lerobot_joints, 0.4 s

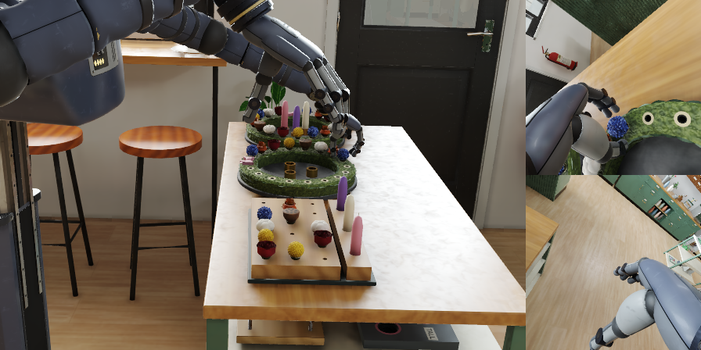R joints 91 66 -71 122 -109 86 -126, 500 -268 410, 0 0 -100, 100 0 0, 96, tips 15 -12 123, 21 106 124, 4 106 125, -13 107 122, -28 104 102. L joints 42 65 -61 58 46 -40 40, 533 660 71, -11 18 -98, -85 -52 0, 43, tips 14 -18 124, 24 -76 125, 6 -76 125, -10 -41 62, -22 -39 56. Torso joints 800. Base. Camera 603 -1109 640, -15 93 -34, 98 18 3
{"right_j1.pos": 91.3, "right_j2.pos": 66.4, "right_j3.pos": -70.6, "right_j4.pos": 121.7, "right_j5.pos": -108.8, "right_j6.pos": 85.6, "right_j7.pos": -126.4, "right_grip.pos": 100, "right_thumb_x.pos": 15.0, "right_thumb_y.pos": -12.1, "right_thumb_z.pos": 123.1, "right_index_x.pos": 21.1, "right_index_y.pos": 105.7, "right_index_z.pos": 124.2, "right_middle_x.pos": 4.0, "right_middle_y.pos": 106.3, "right_middle_z.pos": 125.3, "right_ring_x.pos": -12.5, "right_ring_y.pos": 106.7, "right_ring_z.pos": 121.6, "right_little_x.pos": -28.1, "right_little_y.pos": 104.4, "right_little_z.pos": 102.2, "left_j1.pos": 42.0, "left_j2.pos": 64.9, "left_j3.pos": -61.4, "left_j4.pos": 58.5, "left_j5.pos": 46.2, "left_j6.pos": -39.9, "left_j7.pos": 40.0, "left_grip.pos": 45, "left_thumb_x.pos": 14.3, "left_thumb_y.pos": -18.0, "left_thumb_z.pos": 124.3, "left_index_x.pos": 23.9, "left_index_y.pos": -76.2, "left_index_z.pos": 125.2, "left_middle_x.pos": 6.3, "left_middle_y.pos": -76.4, "left_middle_z.pos": 125.3, "left_ring_x.pos": -10.4, "left_ring_y.pos": -40.8, "left_ring_z.pos": 62.1, "left_little_x.pos": -21.6, "left_little_y.pos": -39.3, "left_little_z.pos": 56.3, "t1.pos": 800.0, "forward.pos": 0.0, "left.pos": 0.0, "turn_left.pos": 0.0}

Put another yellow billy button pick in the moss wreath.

{"right_j1.pos": 91.3, "right_j2.pos": 66.5, "right_j3.pos": -70.6, "right_j4.pos": 121.7, "right_j5.pos": -108.8, "right_j6.pos": 85.5, "right_j7.pos": -126.4, "right_grip.pos": 100, "right_thumb_x.pos": 14.9, "right_thumb_y.pos": -12.0, "right_thumb_z.pos": 123.1, "right_index_x.pos": 21.1, "right_index_y.pos": 105.6, "right_index_z.pos": 124.3, "right_middle_x.pos": 3.9, "right_middle_y.pos": 106.3, "right_middle_z.pos": 125.3, "right_ring_x.pos": -12.6, "right_ring_y.pos": 106.7, "right_ring_z.pos": 121.6, "right_little_x.pos": -28.2, "right_little_y.pos": 104.3, "right_little_z.pos": 102.2, "left_j1.pos": 42.9, "left_j2.pos": 70.7, "left_j3.pos": -59.9, "left_j4.pos": 69.3, "left_j5.pos": 46.3, "left_j6.pos": -46.2, "left_j7.pos": 41.8, "left_grip.pos": 46, "left_thumb_x.pos": 14.9, "left_thumb_y.pos": -17.3, "left_thumb_z.pos": 124.4, "left_index_x.pos": 23.9, "left_index_y.pos": -76.3, "left_index_z.pos": 125.1, "left_middle_x.pos": 6.2, "left_middle_y.pos": -76.6, "left_middle_z.pos": 125.3, "left_ring_x.pos": -10.4, "left_ring_y.pos": -40.9, "left_ring_z.pos": 63.7, "left_little_x.pos": -21.2, "left_little_y.pos": -38.9, "left_little_z.pos": 58.6, "t1.pos": 800.1, "forward.pos": -0.1, "left.pos": 0.0, "turn_left.pos": 0.0}
